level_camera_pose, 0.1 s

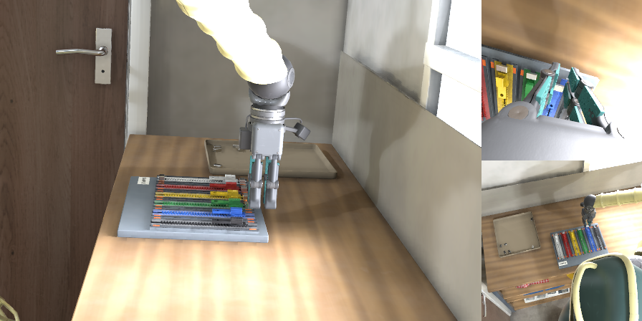R 69 449 1444, 1 100 0, 6 0 -100, 19. Base. Camera 509, 2 26 97, 100 -6 0
R517612611501600500506500400019 B500500500

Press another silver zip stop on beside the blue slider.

R517614611501600500506500400000
